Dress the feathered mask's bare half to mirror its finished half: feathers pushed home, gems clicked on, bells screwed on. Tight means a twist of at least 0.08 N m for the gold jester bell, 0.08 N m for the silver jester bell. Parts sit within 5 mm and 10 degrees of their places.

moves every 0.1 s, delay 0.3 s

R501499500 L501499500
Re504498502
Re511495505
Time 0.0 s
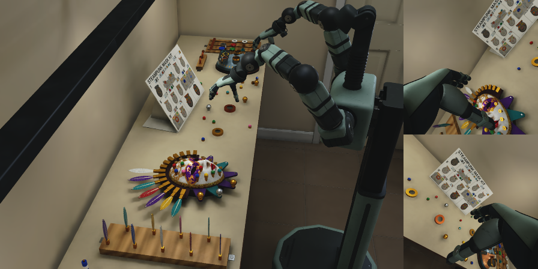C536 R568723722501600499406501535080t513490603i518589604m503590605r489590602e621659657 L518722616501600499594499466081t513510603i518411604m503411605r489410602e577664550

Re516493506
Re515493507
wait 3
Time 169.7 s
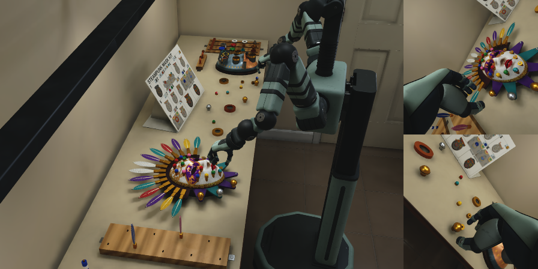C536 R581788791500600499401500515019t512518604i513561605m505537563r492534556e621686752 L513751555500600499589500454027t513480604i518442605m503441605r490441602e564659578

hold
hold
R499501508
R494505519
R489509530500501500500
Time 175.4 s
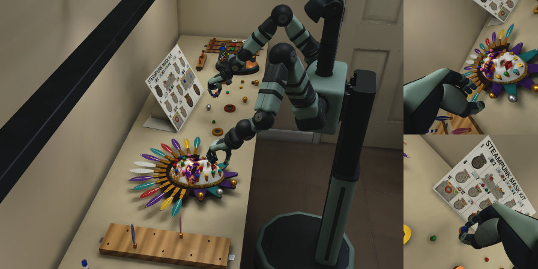C536 R508770700500600501407500538005t512526604i513551605m506537555r492535548e581669694 L513751555500600499588500453027t513480604i518442605m503441605r490441602e564659578

R495510491
R499508499t501507498r500501500
R501503501
hold
hold
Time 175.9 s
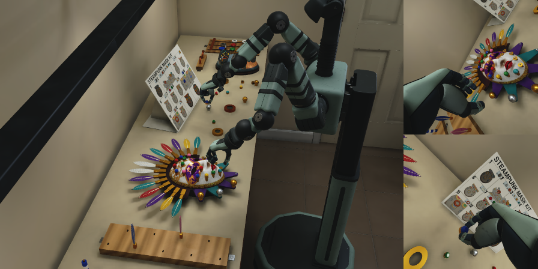C536 R501770687500600501408500539005t512526604i513551605m506537555r492535548e576673687 L513751555500600499588500453027t513480604i518442605m503441605r490441602e564659578

hold
hold
R501500502
R502500502
R502499502
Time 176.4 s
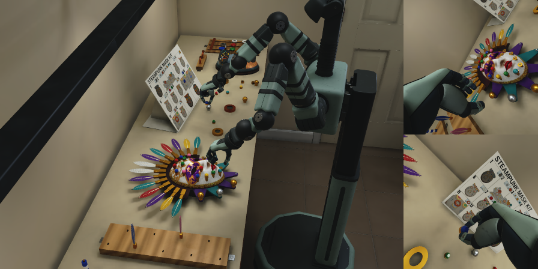C536 R501770687500600501408500539005t513527604i513551605m506537555r492536548e575674686 L513751555500600500588500453027t513480604i518442605m503441605r490441602e564659578

hold
hold
hold
B500502504
B498506515
B495512531
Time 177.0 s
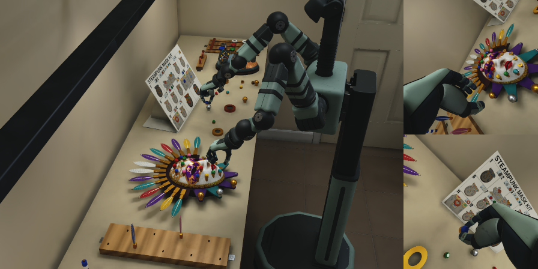C536 R501770687500600501408500539005t513527604i513551605m506537555r492536548e575674687 L513751555500600500588500453027t513480604i518442605m503441605r490441602e564659578

B491518546
B489523558
B488526566
B487527570
B487527570
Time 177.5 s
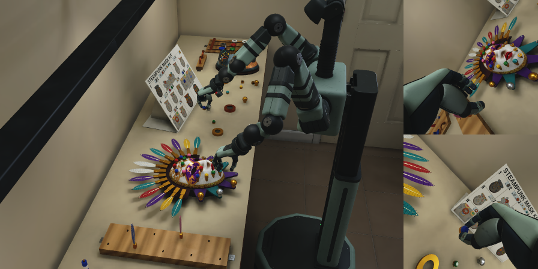C536 R497771673500600500405500532005t513527604i513551605m506537554r492536548e572674677 L520751542500600499592499461027t513480604i518442605m503441605r490441602e569659568

B488525565
B490522556
R501500503 B492517544
B495511529
B498505513
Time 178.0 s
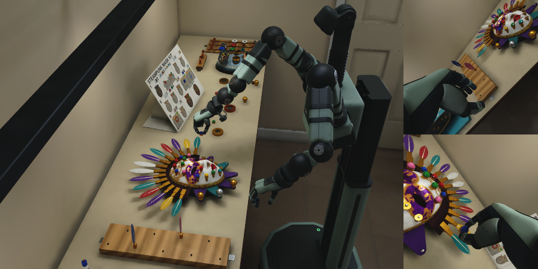C536 R495770622500600501400500507005t513527604i513551605m506537555r492536548e566674646 L550751501500600500599500485027t513480604i518442605m503441605r490441602e590659540

hold
hold
hold
hold
R503498498500500500500
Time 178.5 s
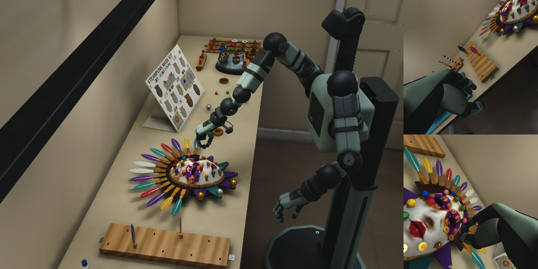C536 R498770604500600501400500498005t513527604i513551605m506537554r492536548e565674634 L563751488500600500600500494027t513480604i518442605m503441605r490441602e600659531

hold
hold
hold
hold
R501506504
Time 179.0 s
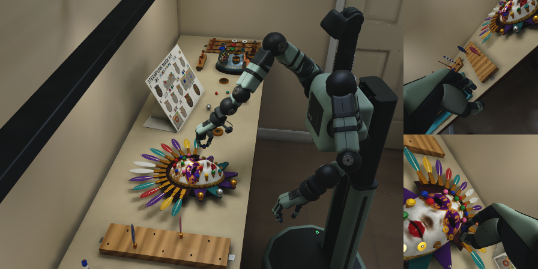C536 R498770604500600501400500498005t513527604i513551605m506537554r492536548e565674634 L563751488500600500600500494027t513480604i518442605m503441605r490441602e600659531

R500512506500501500500
R500518507
R499520507499501500500e486513503
R500519505499501500500e485514506
R501514503e488512505
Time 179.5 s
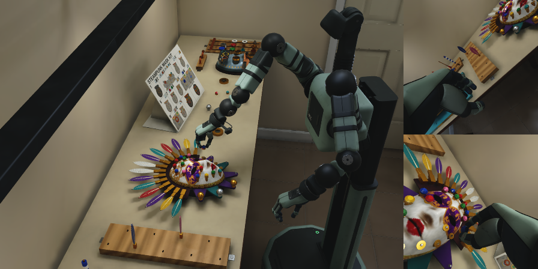C536 R497773605500600500400500498005t513527604i513551605m506537554r492536548e564675634 L563751489500600500600500494027t513480604i518442605m503441605r490441602e600659531

R502507502e494507501
Re498503500
R501499501
hold
hold
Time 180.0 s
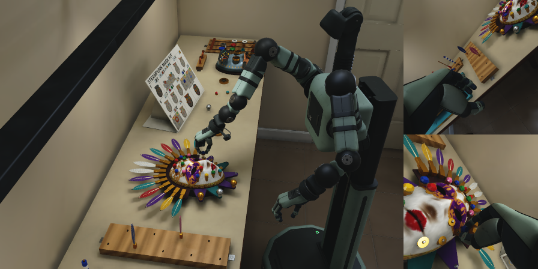C536 R497782607500600500400500500005t513527604i513551605m506537554r492536548e558680636 L563751489500600500600500494027t513480604i518442605m503441605r490441602e600659531

R500502501
R500503501
R501504501
R501503501
R501504501
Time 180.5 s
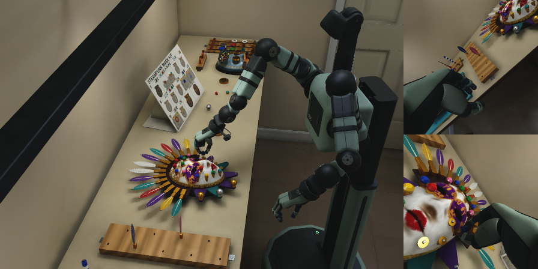C536 R497782607500600500400500500005t513527604i513551605m506537554r492536548e558681636 L563751489500600500600500494027t513480604i518442605m503441605r490441602e600659531

R501504501
R501504501
R501503501t502507498i500495499
R501502501
hold
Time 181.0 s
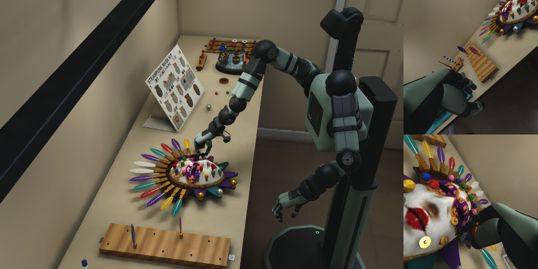C536 R497784607500600500400500500005t513527604i513551605m506537554r492536548e557682636 L563751488500600500600500494027t513480604i518442605m503441605r490441602e600659531

hold
R501500501500501500500t500503499i500497499
R501500501500502500500t499500500i500499500
Rt500499500i500501500
R501500501500501500500t500499500
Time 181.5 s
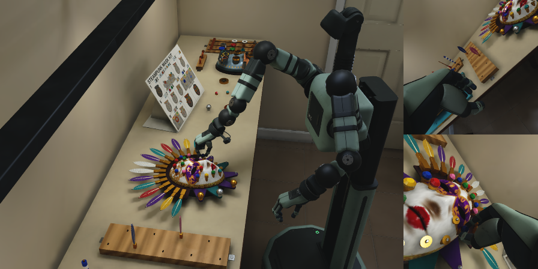C536 R497785607500600500400500500004t513527604i513552605m506537554r492536548e557683635 L563751489500600500600500494027t513480604i518442605m503441605r490441602e600659531

Rt500499500i500501500
R501499501t500499500i500502500
R501495500t500495500i500505500
R501492500t500494500i500506500m500499503r500499503
R501491501500499501500t500495500m500498504r500498505
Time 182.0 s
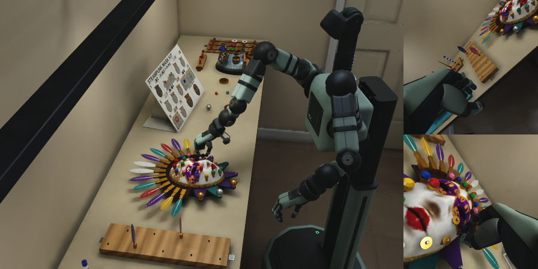C536 R497785607500600500400500502007t513525604i513553605m506537554r492536548e557683635 L563751488500600500600500494027t513480604i518442605m503441605r490441602e600659531

R501492501500498501500m499500505r500498505
R501494501m499501505r500499504
R501497501500499500500
Rm500500502r500500502
Rm500500502
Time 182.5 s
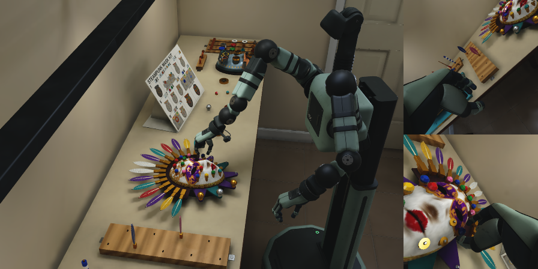C536 R497782606500600500400500500015t513520604i513559605m506535558r492534553e558681635 L563751488500600500600500494027t513480604i518442605m503441605r490441602e600659531

Rt500501501i500498500m500500501
R501499501500501500500t500504501i500494500
R501500501500502500500
R501500501t500506500i500494500
Rt500506500i500494500
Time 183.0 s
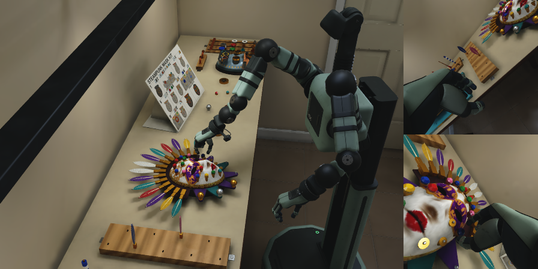C536 R497782606500600500400500500015t513519605i513559606m505536562r492534555e559681636 L563751488500600500600500494027t513480604i518442605m503441605r490441602e600659531

R501500502500499500500t500506500i500494500
Rt500506500
R501500502500499500500t500507498i501493498
R501500501t500502500i500499500
R501501501t500501500
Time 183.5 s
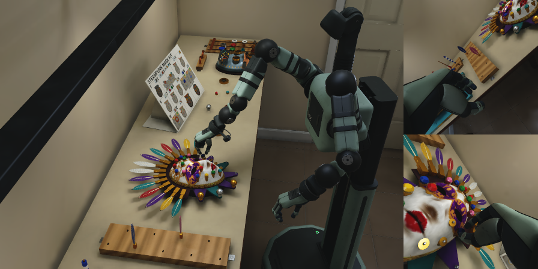C536 R497782607500600500400500500003t513527605i513550606m505536562r492534555e558681635 L563751488500600500600500494027t513480604i518442605m503441605r490441602e600659531

R501502501
R501504501
R502505501
R503507501
R503509501
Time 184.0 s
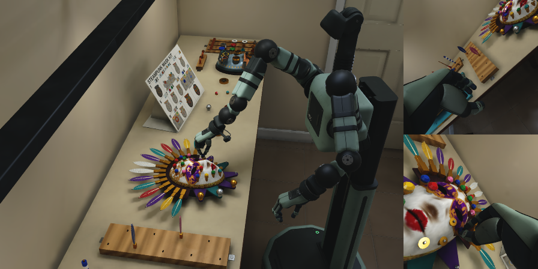C536 R497783607500600500400500500000t513531605i513548606m505536562r492534555e558681635 L563751488500600500600500494027t513480604i518442605m503441605r490441602e600659531

R503510501i500499499
R504512501
R504514501t500500499
R500500501500500500500i500498500
R500499501500500499500t501500500
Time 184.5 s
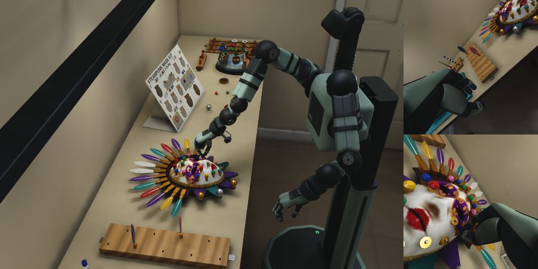C536 R497784606499600500400499500000t512531605i513549605m505536562r492534555e558682635 L563751489500600500600500494027t513480604i518442605m503441605r490441602e600659531

hold
Ri500498499
hold
Rt501503500
Rt501501500i500499500
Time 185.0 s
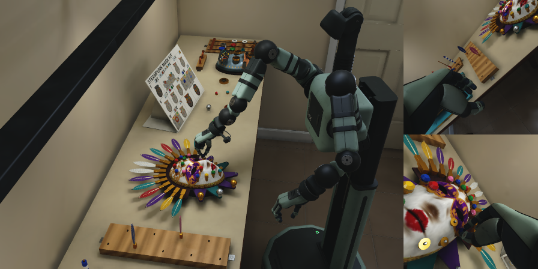C536 R496783606499600500400499500000t512529605i513548606m505536562r492534555e558682635 L563751488500600500600500494027t513480604i518442605m503441605r490441602e600659531

R502498501500500499500t501497500i499504500
R502494501t501492500i499508500
R502488503t501487499i499513499
R502482507t500489500
R507485520500501500500i500507500
R512493535500502500500
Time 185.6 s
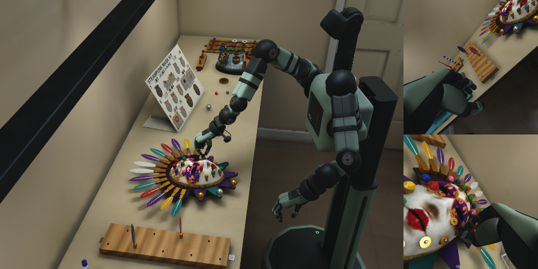C536 R497783606500600500400500500003t513528605i513551605m505536562r492534555e558681635 L563751488500600500600500494027t513480604i518442605m503441605r490441602e600659531

R515500547500503500500
R517504555499504500500
R518506558499504500500
R519506558500504500500
R519506558501504499500
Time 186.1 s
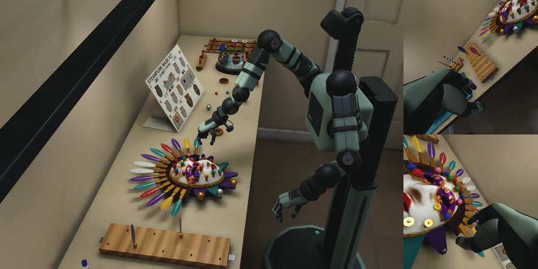C536 R501778620500600501400500503020t513517605i513562605m505536562r492534555e561674644 L563751488500600500600500494027t513480604i518442605m503441605r490441602e600659531

R519505558500504500500
R519506558500504500500
R519506559500504500500
R519506559500504500500
R519506559500504500500
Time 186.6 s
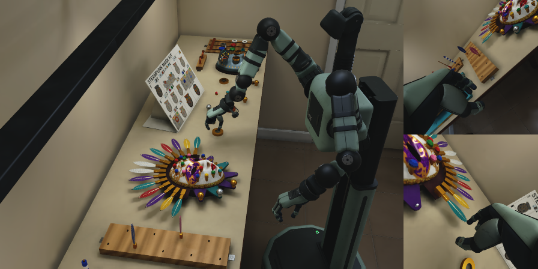C536 R509781650500600500401500510020t513517605i513562605m505536562r492534555e563671665 L563751488500600500600500494027t513480604i518442605m503441605r490441602e600659531

R519506558501504500500
R519506558501504499500
R519505558500504499500
R519505558500504500500
R520506558500504500500e514505516
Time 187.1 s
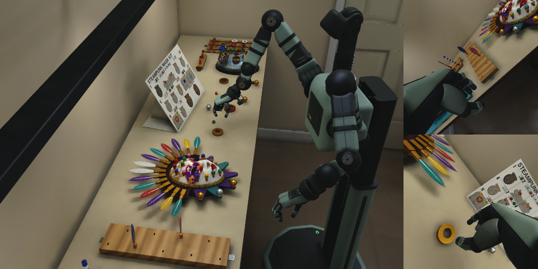C536 R518784681500600500402500517020t513517605i513562605m505536562r492534555e571673691 L563751489500600500600500494027t513480604i518442605m503441605r490441602e600659531

R520506558501504500500e496502499
R519505557501504500500e487504495
R518505557501504500500e494510506
R519505557500504500500e503514516
R520506558500504500500e501517517
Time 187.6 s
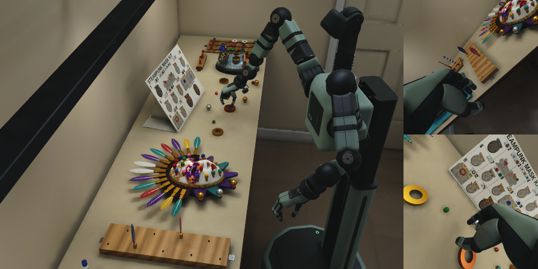C536 R527788713501600499403501525020t513517605i513562605m505536562r492534555e580675703 L563751489500600499600500494027t513480604i518442605m503441605r490441602e600659531

R520506558500504500500e502519518
R519505557500504500500
R519505556500504500500
R519505556501504500500
R519505556501504500500
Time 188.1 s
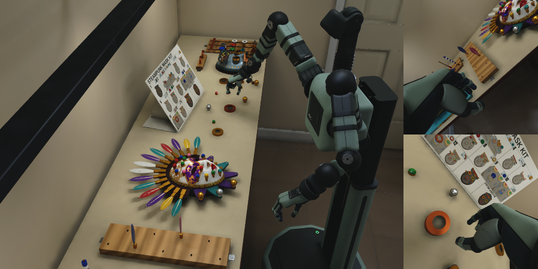C536 R536791744501600500405501532020t513517605i513562605m505536562r492534555e580683710 L563751489500600499600500494027t513480604i518442605m503441605r490441602e600659531

R519505555501504500500
R517506549500504500500
R515506542500504501500
R510509528
R505513514501501500500
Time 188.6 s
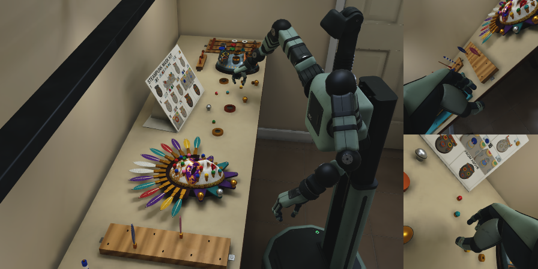C536 R545794774502600500408502538020t513517605i513562605m505536562r492534555e587697723 L563751489500600500600500494027t513480604i518442605m503441605r490441602e600659531

R502510504
hold
hold
hold
hold
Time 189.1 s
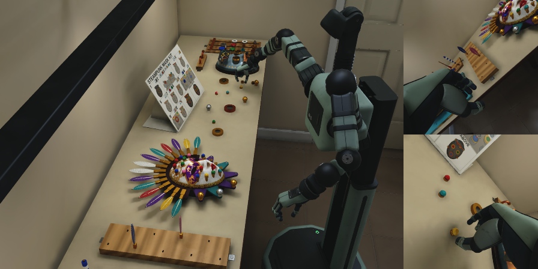C536 R549800788501600499409502542020t513517605i513562605m505536562r492534555e593710729 L563751489500600499600500494027t513480604i518442605m503441605r490441602e600659531

hold
R501499499
R501499498
R501498497
hold
hold
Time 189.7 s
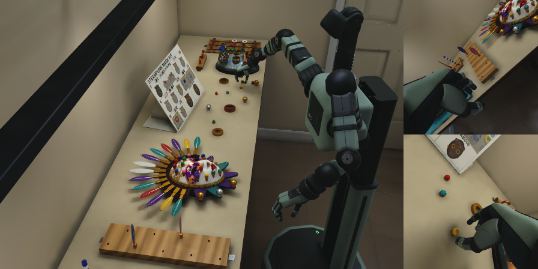C536 R549800788501600500409501542020t513517605i513562605m505536562r492534555e593710729 L563751489500600499600500494027t513480604i518442605m503441605r490441602e600659531

hold
R500508500501500501500t500503500i500499500
R500517500t500506500i500496500
R501519500500500501500t500506500
R501514500t500505500i500496500
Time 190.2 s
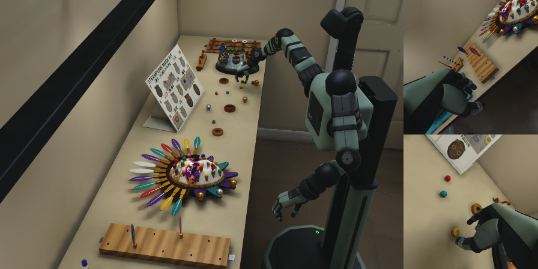C536 R549800787501600500409501542020t513517605i513562605m505536562r492534555e592710728 L563751489500600499600500494027t513480604i518442605m503441605r490441602e600659531

R500507499t500505500i500496500
R501502499i500496500
Rt500504500i500496500
Rt500505500i500496500
Rt499505500i500496500
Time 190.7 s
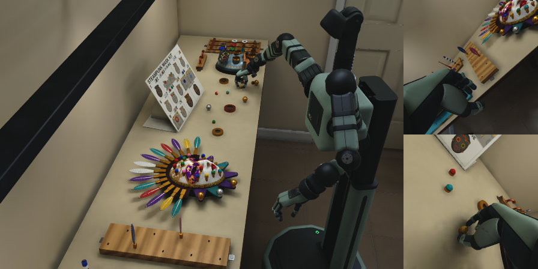C536 R549808787500600500409500542011t513523605i513557605m505536562r492534555e594716730 L563751489500600499600500494027t513480604i518442605m503441605r490441602e600659531

Rt499503500i500497500
Rt500504499i500496499r500500499
R501498499t501506498i501494498m500500497r500500498
R501497499
R500495499t501508498i501492498r500500497
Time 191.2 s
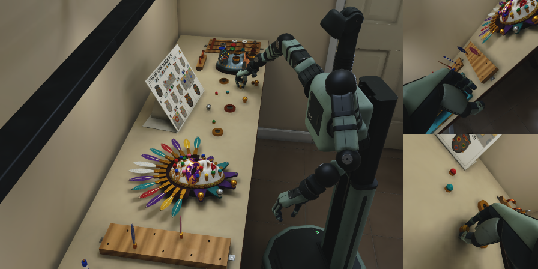C536 R549808787500600500409500542005t512528605i513554606m505536562r492534555e594716730 L563751489500600499600500494027t513480604i518442605m503441605r490441602e600659531

R500488496m500500497
R499481491i501492498r500500498
R495481477500499500500m500500497r500500498
R491486462500498500500t501509497m500500497r500500498e485465486
R488489450r500500498e484463483
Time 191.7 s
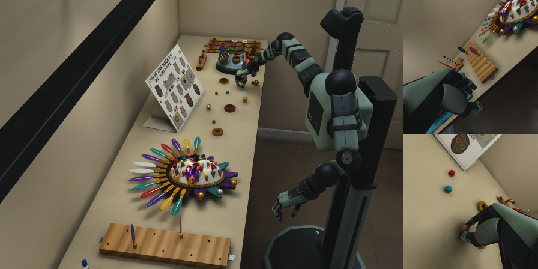C536 R548806787500600500409500542003t513529605i513553605m505537559r492534552e593714729 L563751489500600499600500494027t513480604i518442605m503441605r490441602e600659531

R487491443500498500500e484465480
R486492441500497500500
R486492440t501508498m500501499r500501499
R486492441499498500500
R486492440499497500500
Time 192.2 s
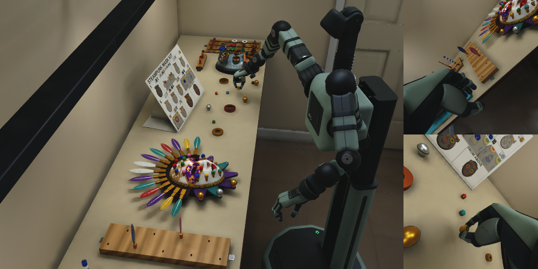C536 R544799766500600500408500539003t513529605i513553605m505537555r492534550e586696721 L563751489500600499600500494027t513480604i518442605m503441605r490441602e599659531

R485492440500497500500
R485492440500498500500e487482477
R486492441499498500500
R486492441499497500500
R486492441
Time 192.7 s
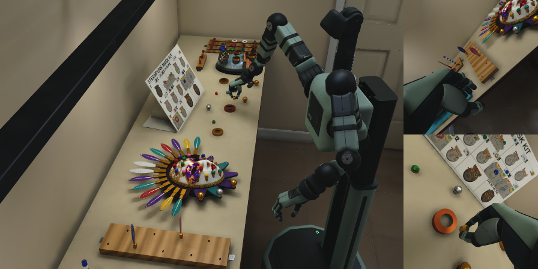C536 R536795735500600501406500535004t513529605i513553605m505538554r492535549e578683709 L563751489500600499600500494027t513480604i518442605m503441605r490441602e600659531

R485492441500498500500
R485492441500497500500
R485492440499497500500
R486492441499498500500
R486492441500498500500
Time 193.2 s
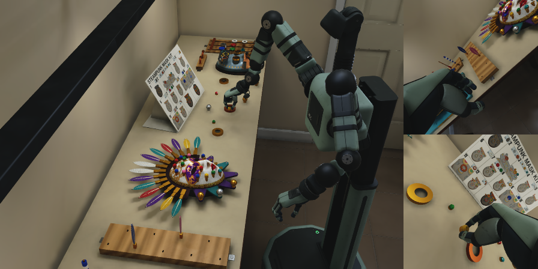C536 R529791703500600500405500531004t513529605i513553605m505538554r492535549e569675692 L563751489500600499600500494027t513480604i518442605m503441605r490441602e600659531

R486492441500497500500
R485491441
R485492441499498500500
R486492442499498500500
R486492442499498500500e508502465
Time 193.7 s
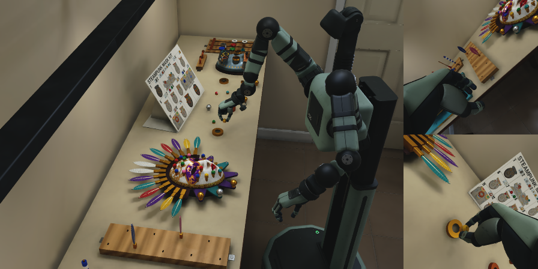C536 R521787671500600501403500526004t513529605i513553605m505538554r492535549e562671662 L563751489500600499600500494027t513480604i518442605m503441605r490441602e600659531

R486492443500498500500e504503481
R485492443500497501500e499505490
R485492443499497501500e496507490
R486492443499498500500e493510490
R487493444500498500500e490514490
